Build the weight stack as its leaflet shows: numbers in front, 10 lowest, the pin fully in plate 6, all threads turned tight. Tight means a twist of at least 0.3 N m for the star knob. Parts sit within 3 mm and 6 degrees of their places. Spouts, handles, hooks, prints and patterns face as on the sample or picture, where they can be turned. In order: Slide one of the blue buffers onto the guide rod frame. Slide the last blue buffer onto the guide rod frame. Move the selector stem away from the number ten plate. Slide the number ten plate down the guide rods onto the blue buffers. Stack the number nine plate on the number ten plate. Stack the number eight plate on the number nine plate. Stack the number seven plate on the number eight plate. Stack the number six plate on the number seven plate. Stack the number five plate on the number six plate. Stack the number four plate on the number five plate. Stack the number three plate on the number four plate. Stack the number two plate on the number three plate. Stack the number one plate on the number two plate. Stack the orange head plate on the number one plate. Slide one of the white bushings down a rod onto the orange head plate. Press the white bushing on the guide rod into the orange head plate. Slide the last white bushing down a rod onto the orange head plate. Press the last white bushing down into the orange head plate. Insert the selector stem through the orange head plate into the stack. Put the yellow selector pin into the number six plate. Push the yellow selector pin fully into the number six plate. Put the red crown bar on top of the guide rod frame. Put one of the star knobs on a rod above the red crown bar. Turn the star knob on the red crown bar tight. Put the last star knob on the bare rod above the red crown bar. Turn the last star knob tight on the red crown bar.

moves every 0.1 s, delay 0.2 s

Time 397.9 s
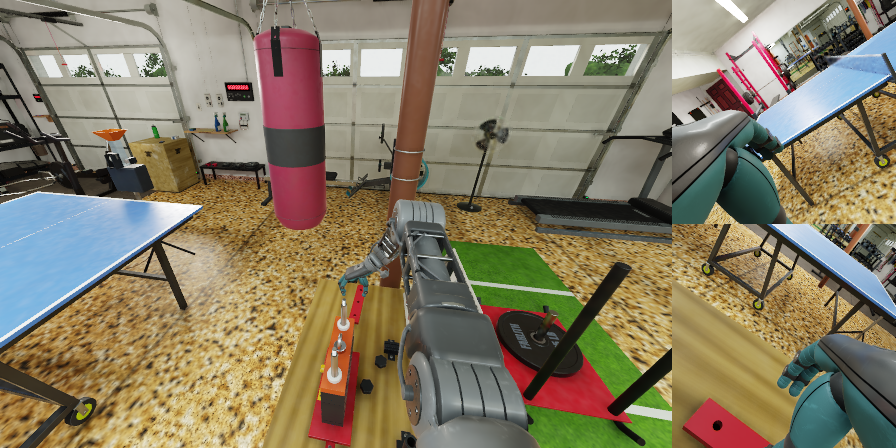C530 R521677428500600497402500520062t515508625i524585626m507585625r490540566e544564366 L407606151461592504592539491096t515512623i521394624m504394625r487393622e512595084 E415530

R504502504501502500500
hold
hold
R499512500t500503500i500497500m500497500
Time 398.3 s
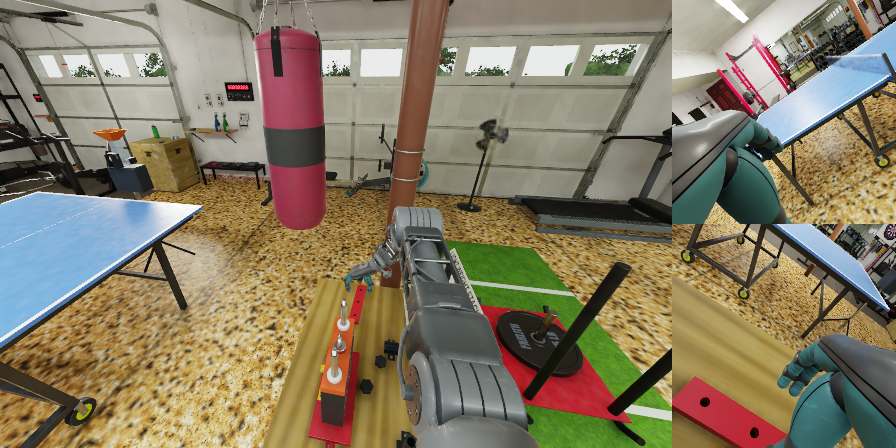C530 R524679432500600499403500526062t515508625i524585626m507585625r490540566e544568367 L407606151461592504592539491096t515512623i521394624m504394625r487393622e512595084 E415530

R499524499t500507500m500496500r500500499
R500531498t500503500i500496500r500500499
R500529499t500510499i499495500m500494499
R500524501t501523496i499487498m499487497r500500497
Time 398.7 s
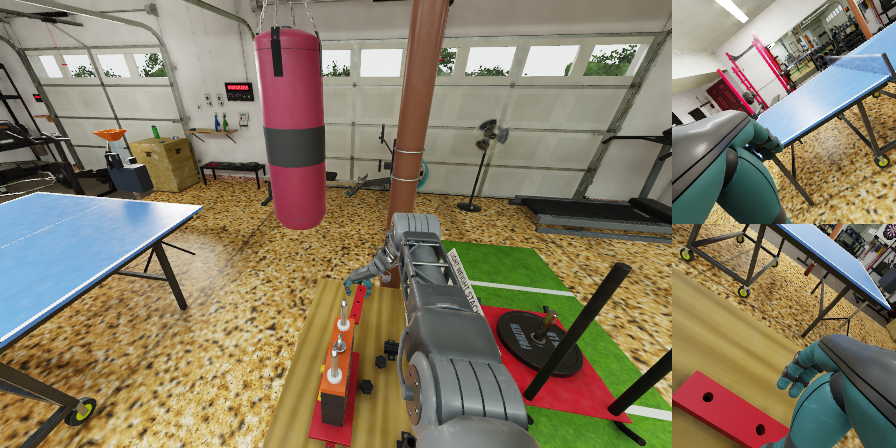C530 R524683432500600499404500526057t515511625i524583626m507583626r490540566e544572367 L407606151461592504592539491096t515512623i521394624m504394625r487393622e512595084 E415530

R500519500t500499500i500500499m500501500r500500501
R500512500i501504500m500505501
R499510498t498493502i501497501m500498502r500500502
R501510496500500499500t497494501i500496500m500495500
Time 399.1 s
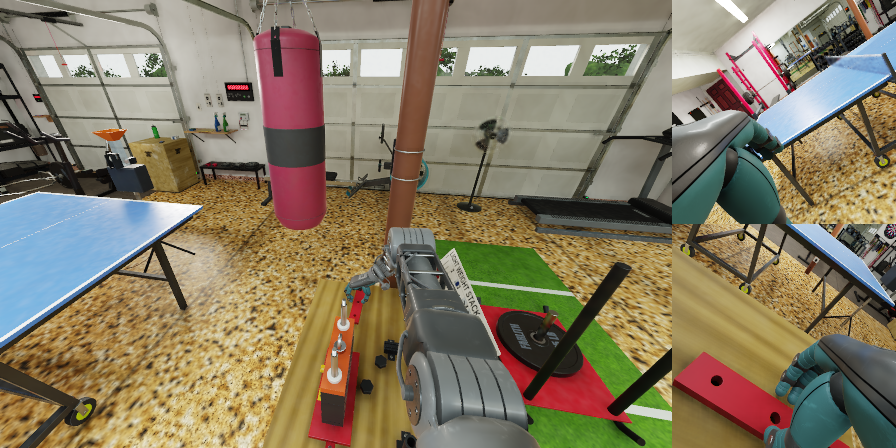C530 R524693433500600500404500527036t518525623i523576625m506576625r490540565e543582367 L407606151461592504592539491096t515512623i521394624m504394625r487393622e512595084 E415530

Rt496495501i500495500
Ri500495500m500494500
Rm500495500
Ri500495500m500495500
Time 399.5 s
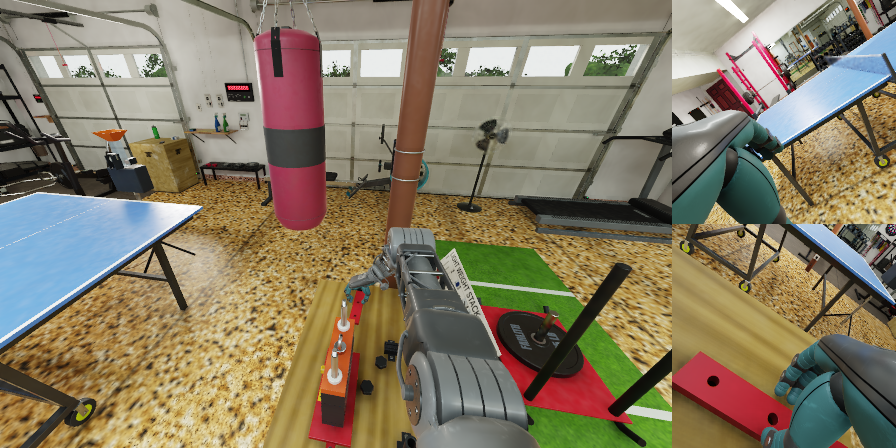C530 R524693433501600500404501527035t519524623i524574625m506574625r490540566e543582367 L407607151461592504592539491096t515512623i521394624m504394625r487393622e512595084 E415530

Ri500495500m500495500
Ri500495500m500495500
Ri500495500m500499500
Rt497503500i499497499m500497498
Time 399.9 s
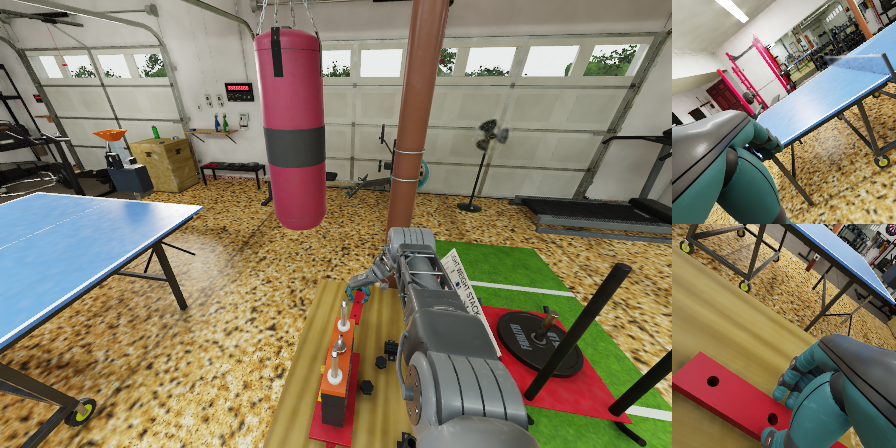C530 R524693433501600500404501527029t519523623i524567625m506567626r490540566e543582367 L407606151461592504592539491096t515512623i521394624m504394625r487393622e512595084 E415530

Rr500500498
Rt497505500i499497499m500496499
Rr500500498
hold
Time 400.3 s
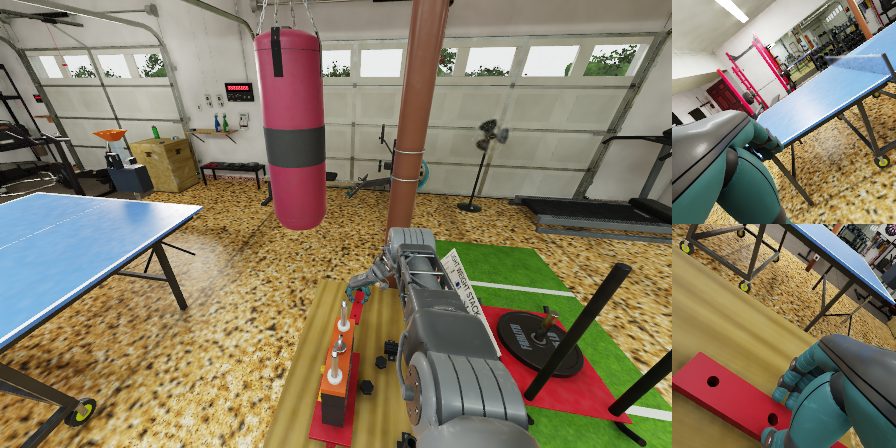C530 R524693433501600500404501527028t519524623i524567625m506567625r490540565e543582367 L407606151461592504592539491096t515512623i521394624m504394625r487393622e512595084 E415530

Rr500501499
R502508496t498503500i500497499m500497499r500500499
R501501496t499501500i500499500m500499500r500499500
R501490497t500499500i500501500m500501500r500499501
R500477499t501496500i500504500m500504500r500500501
R499467503t501493500i500508500m500507500
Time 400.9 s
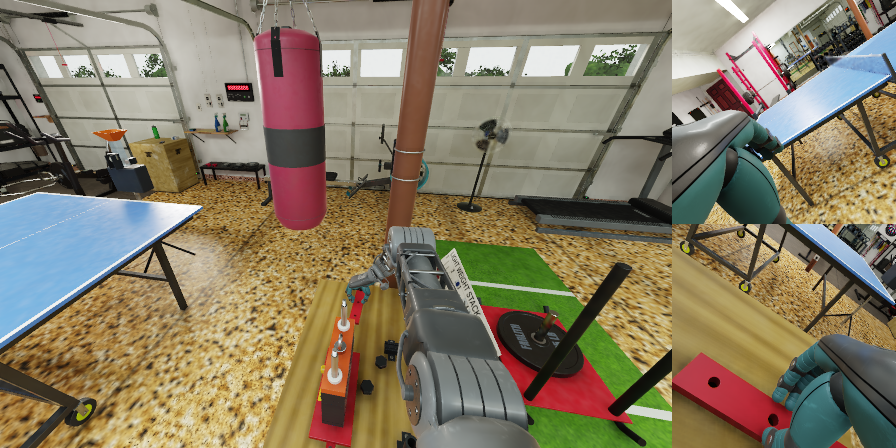C530 R524692433501600500404501527026t518525623i524566625m506566625r490540563e543581367 L407606151461592504592539491096t515512623i521394624m504394625r487393622e512595084 E415530

R498469504t499484501i500518500m500518500r500500501
R499477501500500500500t497488501
R500488499r500500501
Rr500500501
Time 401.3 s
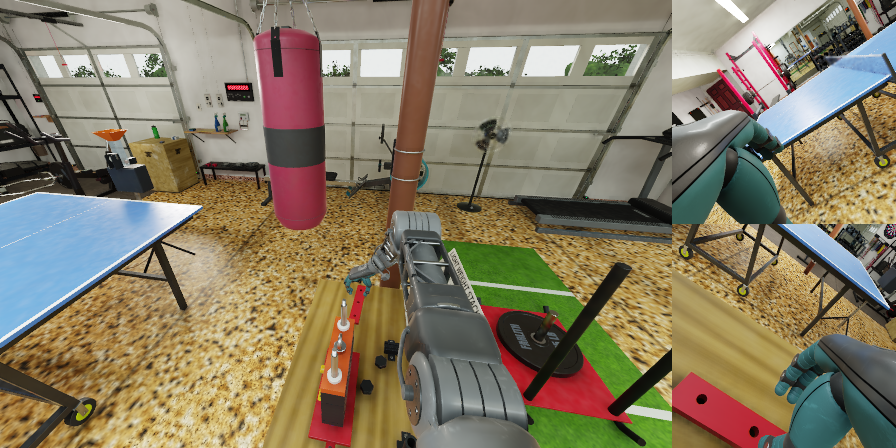C530 R524681433501600500404501527051t518513624i524579626m506579625r490540565e544571367 L407606151461592504592539491096t515512623i521394624m504394625r487393622e512595084 E415530

Rt499499500
hold
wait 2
R501512499t500501500
R502524498t500509500i500496500m500496500
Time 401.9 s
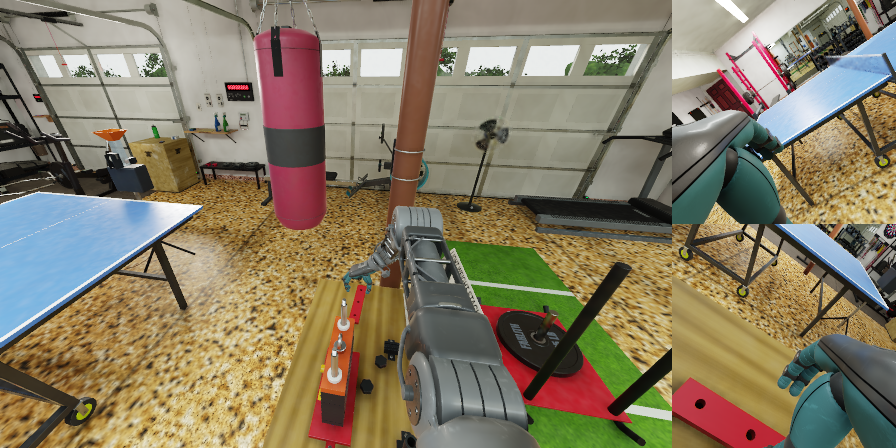C530 R524679433501600500404501527062t515508624i524585625m506585625r490540566e544568367 L407606151461592504592539491096t515512623i521394624m504394625r487393622e512595084 E415530

R502532496t500504500
R501529497t500513499i500493500m500494499r500501499
R500525499t499500500i500499500m500499500r500501500
R500519500t499498500r500500501
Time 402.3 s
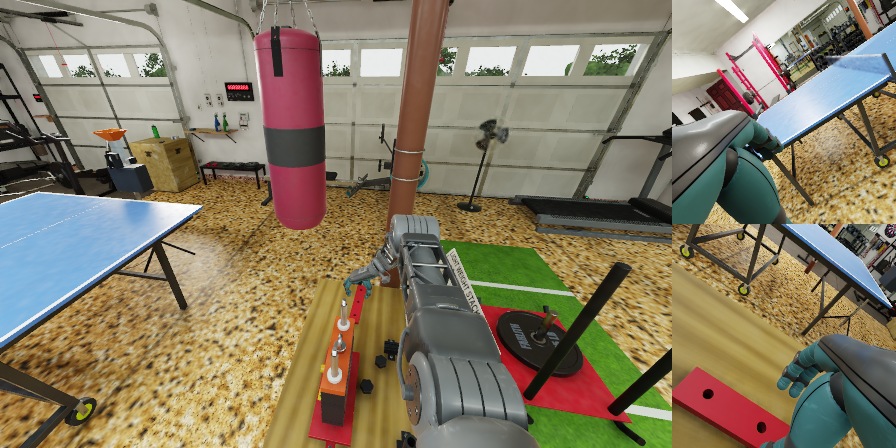C530 R524685433501600500404501527056t515513624i524583625m506584625r490540566e544575367 L407606151461592504592539491096t515512623i521394624m504394625r487393622e512595084 E415530

R500512500m500501501
R500506500t500497500
hold
hold
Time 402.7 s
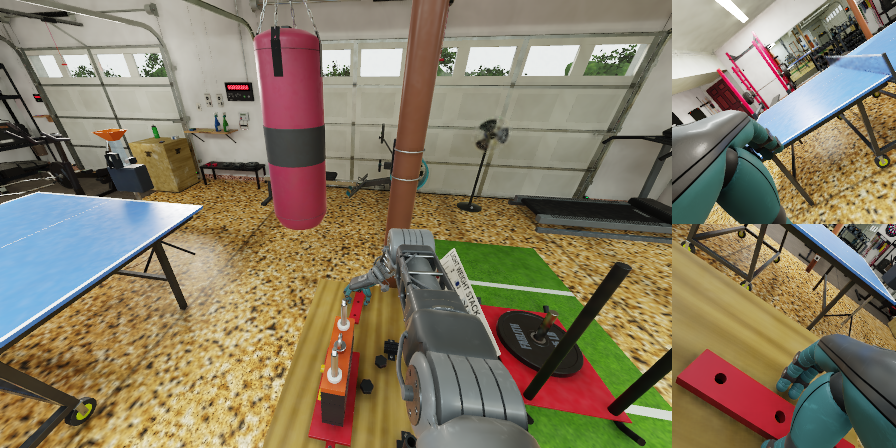C530 R524695432501600500404501527052t515514624i524581625m506581625r490540566e543583367 L407606151461592504592539491096t515512623i521394624m504394625r487393622e512595084 E415530

hold
Rt500505500i500495500m500495500
hold
Rt500505500i500495500
Rt500504500i500495500m500495500
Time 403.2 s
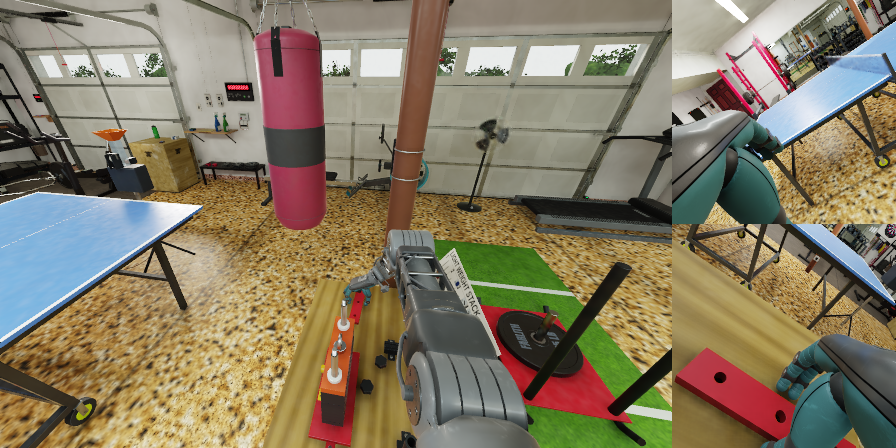C530 R524695432500600500404500527053t515513624i524581625m507581625r490540566e543583367 L407606151461592504592539491096t515512623i521394624m504394625r487393622e512595084 E415530

Rt500504500i500495500m500495500
Ri500495500m500495500
Rt500499500i500495500m500495500
Ri500495500m499500500
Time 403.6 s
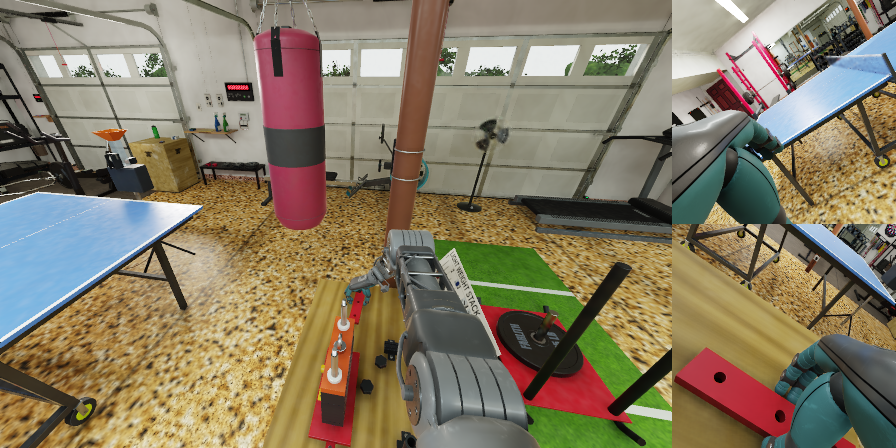C530 R524695432500600500404500527041t515518624i524575625m507573625r490540566e543583367 L407606151461592504592539491096t515512623i521394624m504394625r487393622e512595084 E415530

Ri500495500
Ri500494500m500501500
Ri500494500
R501502499500500500500t501509499i499495499m500496499r500500499
Rt502524495i498489497m500489497r500500497
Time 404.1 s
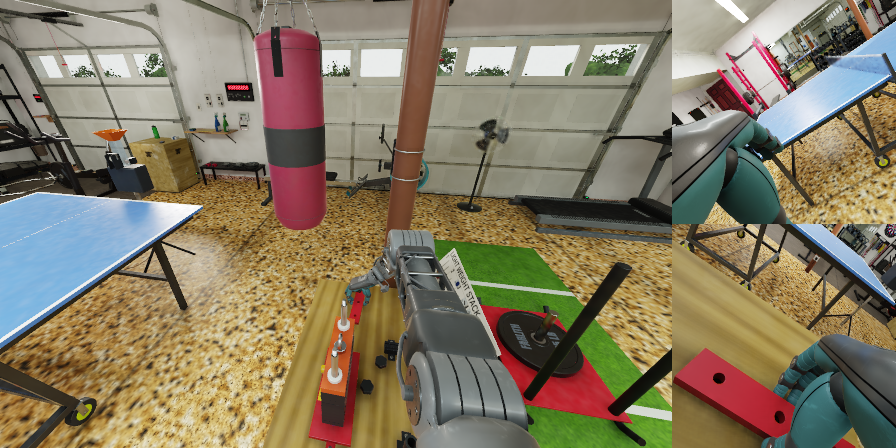C530 R524695432500600500404500527039t515517624i524570626m506572625r490540566e543583367 L407606151461592504592539491096t515512623i521394624m504394625r487393622e512595084 E415530

Rt503537489i497483494m499484494
Rt504538487i498480493m499484493r500500497
Rt504538487i498479493m499482493r500500497
Rr500500497
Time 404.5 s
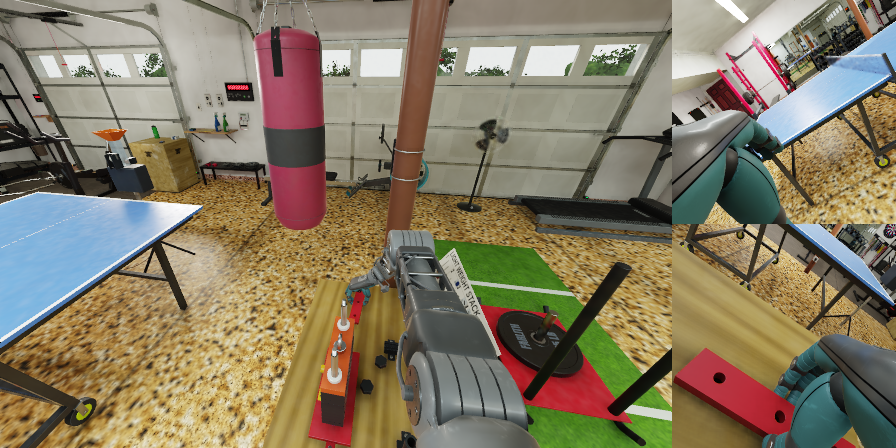C530 R524695432500600500404500527034t515520624i523569626m506569625r490540564e543583367 L407606151461592504592539491096t515512623i521394624m504394625r487393622e512595084 E415530

Rr500500497
Rr500500497
R501495499
R501484499r500501498
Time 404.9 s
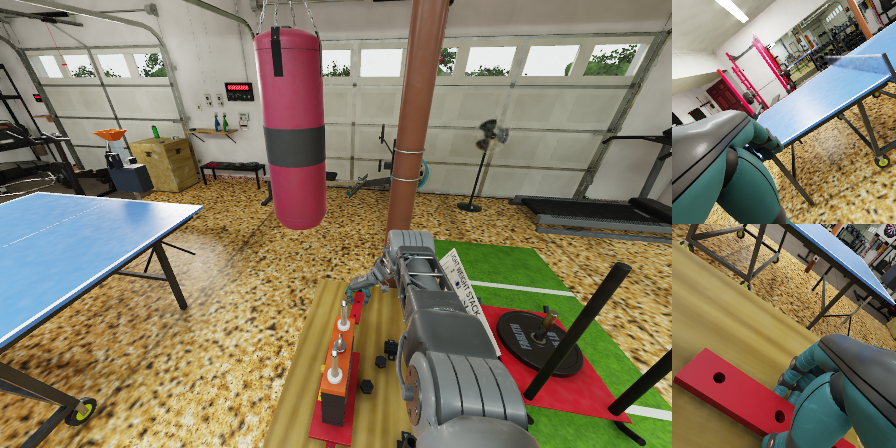C530 R524695432500600500404500527034t515520624i524569625m506569625r490540560e543583367 L407606151461592504592539491096t515512623i521394624m504394625r487393622e512595084 E415530

R500467501
R499451504
R498439505t504538486r500501499
R499437503
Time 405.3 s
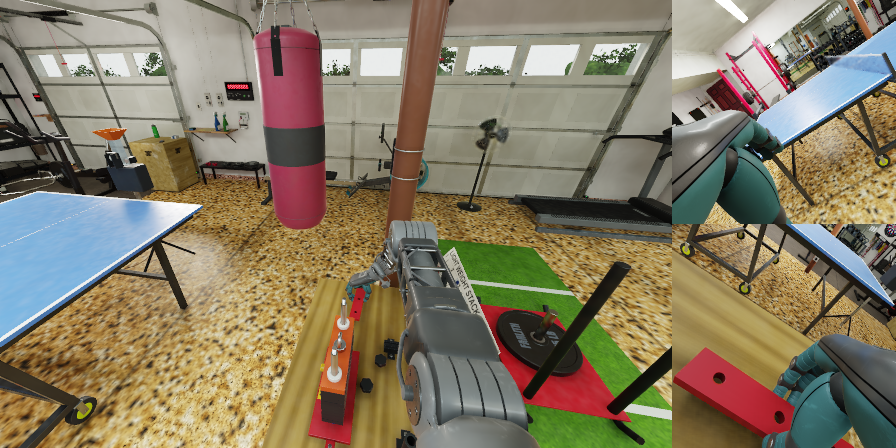C530 R524687432501600500404500527034t515520624i524568625m506569625r490541558e544577368 L407606151461592504592539491096t515512623i521394624m504394625r487393622e512595085 E415530

R500438501
R500440501r500501499
R500440501
R500441501
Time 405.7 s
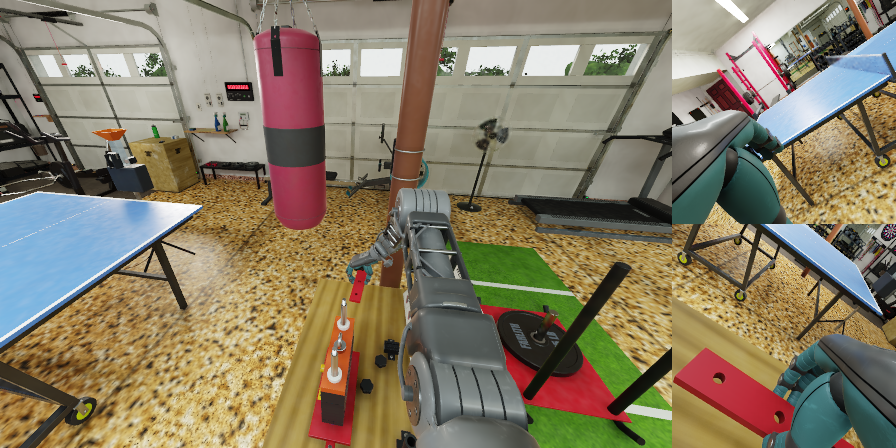C530 R524666433500600501404500527034t515520624i524569625m506569625r490542557e544557365 L407606151461592504592539491096t515512623i521394624m504394625r487393622e512595084 E415530

R500441501
R500440501
R500440502e491469484
R500441501e491472484
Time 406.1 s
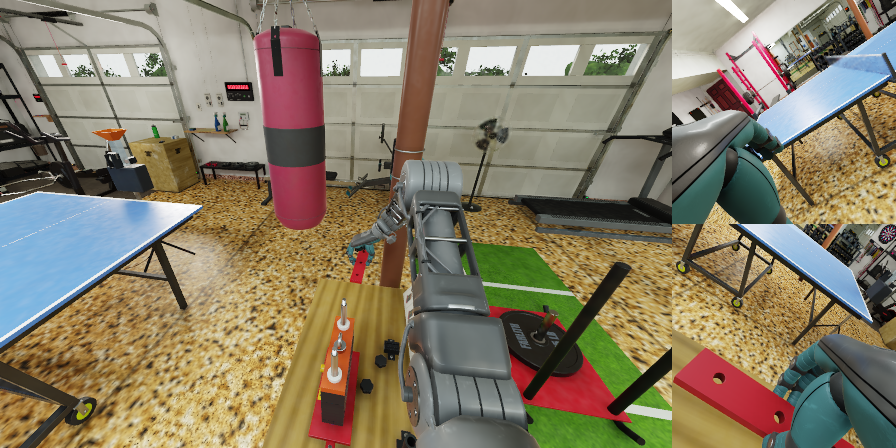C530 R524643432500600500404500527034t515520624i524569625m506569625r490543556e544541359 L407606151461592504592539491096t515512623i521394624m504394625r487393622e512595084 E415530

R500442501e492475484
R500444501e494478484
R500451501e495483487
R500462501e496488491
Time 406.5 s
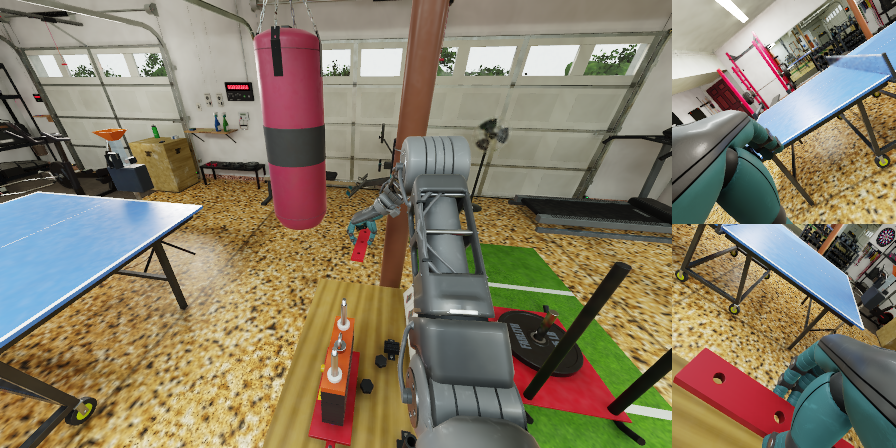C530 R524617433500600500404500527034t515520624i524569625m506569625r490543556e541529352 L407606151461592504592539491096t515512623i521394624m504394625r487393622e512595084 E415530

R500476501
R500488501
hold
hold
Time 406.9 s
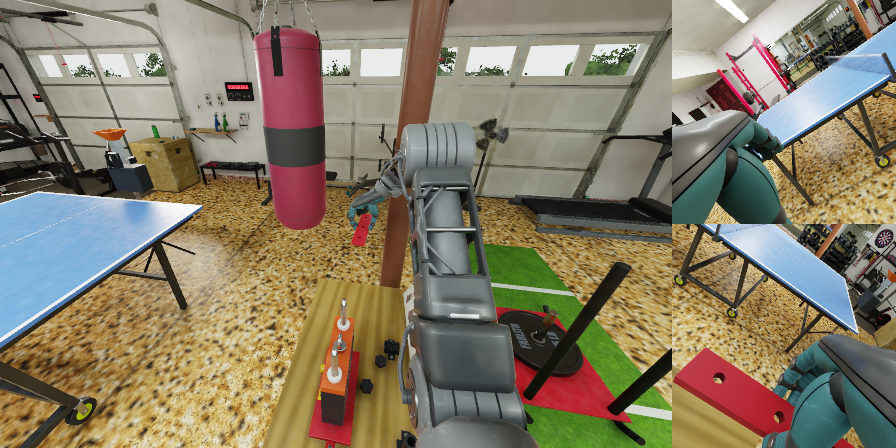C530 R524604433500600500404500527034t515520624i524569625m506569625r490543556e539523348 L407606151461592504592539491096t515512623i521394624m504394625r487393622e512595084 E415530

hold
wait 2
R500497502
hold
hold
